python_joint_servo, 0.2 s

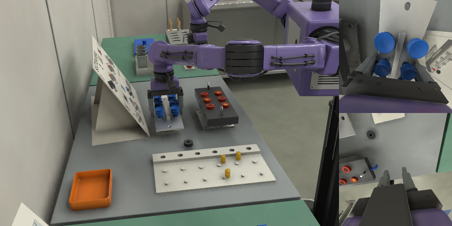R joints 125 36 63 108 -37 -93 78, 459 -115 146, 0 0 -100, 21 -98 0, 36. L joints 100 32 73 83 71 96 122, 567 148 50, -1 0 -100, 98 21 -1, 90. Torso joints 724. Base. Camera 404 1249 595, 12 -89 -44, -99 -11 -5
right.servo_j([2.187, 0.625, 1.098, 1.882, -0.637, -1.627, 1.365])
right.gripper.move(0.036)
left.servo_j([1.742, 0.560, 1.275, 1.446, 1.245, 1.671, 2.125])
left.gripper.move(0.090)
torso.move(0.724)
base.move(0.000, 0.000, 0.000)

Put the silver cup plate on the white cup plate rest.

right.servo_j([2.188, 0.627, 1.098, 1.885, -0.638, -1.626, 1.365])
left.servo_j([1.695, 0.558, 1.269, 1.446, 1.229, 1.619, 2.155])
left.gripper.move(0.075)
